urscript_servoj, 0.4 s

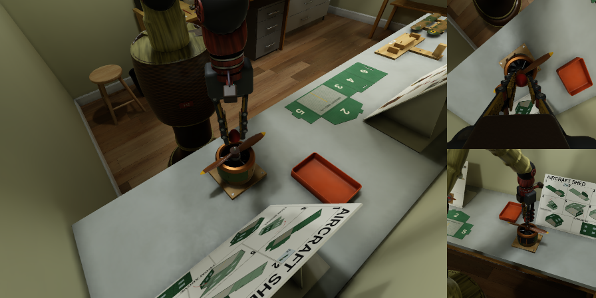R joints -10 19 20 98 1 40 -160, 601 104 178, 5 2 -100, 18 98 3, 28. Torso joints 291. Base. Camera 965 8 567, -63 11 -77, 26 96 -7
servoj([-0.1739, 0.3323, 0.3456, 1.7111, 0.0151, 0.6914, -2.7924])
rq_move(201)
set_torso([0.291])
set_base([0.000, 0.000, 0.0000])

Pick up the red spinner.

servoj([-0.1716, 0.4003, 0.3461, 1.6587, -0.0007, 0.7306, -2.8439])
rq_move(255)
set_base([0.000, 0.000, -0.0003])
